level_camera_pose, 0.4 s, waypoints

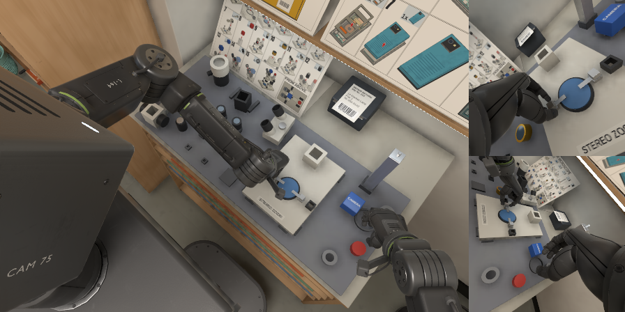R 256 713 141, 0 100 0, 4 0 100, 23, tips 12 22 104, 18 58 105, 3 58 105, -10 58 102, -23 60 92. L 73 831 324, -5 100 -7, -65 -8 -75, 10, tips 13 -23 105, 13 -54 106, 6 -38 53, -8 -36 47, -19 -35 43. Base. Camera 883, -4 91 42, 100 5 0
R564678285500600500504500600023t500500500i500500500m500500500r500500500l500500500 L518708331495600493435492425010t500500500i500500500m500500500r500500500l500500500 B500500500

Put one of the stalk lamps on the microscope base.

R564678285500600500504500600024 L518700331496600493435492425012t500501500i501498499m500501505r500503506l501503506
